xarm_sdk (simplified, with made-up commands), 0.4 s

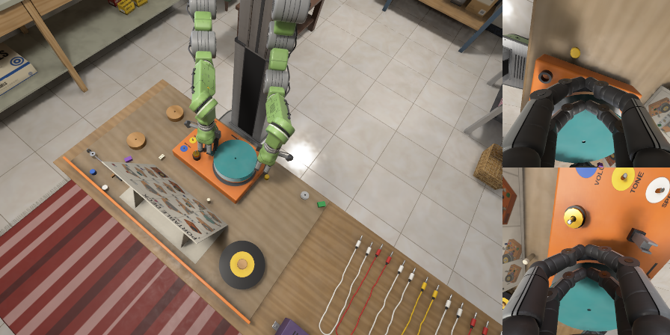R 500 196 137, 6 10 -99, -94 -32 -9, 0, tips 19 -8 146, 18 5 146, -18 7 145, -18 -7 146. L 422 406 136, 12 -5 -99, 93 36 9, 0, tips 18 5 146, 18 -8 146, -18 -7 145, -18 6 145. Base. Camera 876 588 1114, -39 -20 -90, -61 78 10
right.set_servo_cartesian([499.7, 196.0, 136.7, -174.7, 4.4, -70.8])
right.set_gripper_position(0)
right.move_thumb(18.7, -7.7, 146.0)
right.move_index(18.4, 5.3, 146.2)
right.move_middle(-18.4, 6.6, 145.5)
right.move_ring(-18.4, -6.5, 145.7)
left.set_servo_cartesian([422.3, 406.0, 135.9, 174.9, 5.3, 110.8])
left.set_gripper_position(0)
left.move_thumb(18.4, 4.7, 146.1)
left.move_index(18.4, -8.2, 146.3)
left.move_middle(-18.4, -7.1, 144.9)
left.move_ring(-18.4, 5.8, 145.2)
base.move(0.0, 0.0, 0.0)

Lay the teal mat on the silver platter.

right.set_servo_cartesian([499.2, 200.3, 136.2, -174.8, 4.6, -70.8])
right.move_thumb(18.7, -5.4, 145.2)
right.move_index(18.4, 2.1, 144.5)
right.move_middle(-18.4, 3.4, 144.0)
right.move_ring(-18.4, -3.3, 144.5)
left.set_servo_cartesian([424.2, 404.7, 134.1, 175.1, 5.6, 110.8])
left.move_thumb(18.4, 2.5, 144.4)
left.move_index(18.4, -4.9, 145.1)
left.move_middle(-18.4, -5.4, 144.7)
left.move_ring(-18.4, 3.3, 144.0)
base.move(0.0, 0.1, 0.0)
